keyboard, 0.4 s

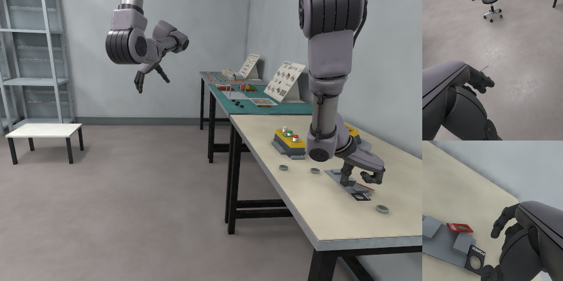R 436 368 703, 19 98 6, 98 -19 -3, 26, tips 16 18 108, 23 74 110, 5 43 74, -11 40 66, -27 38 60. L -233 188 1205, 23 92 33, 95 -28 12, 96, tips 15 12 123, 26 -105 124, 5 -106 125, -16 -106 122, -40 -102 103. Base. Camera 1211, 1 34 94, 100 -4 0

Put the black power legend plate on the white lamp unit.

R> d2 f5 w1 i1 j2
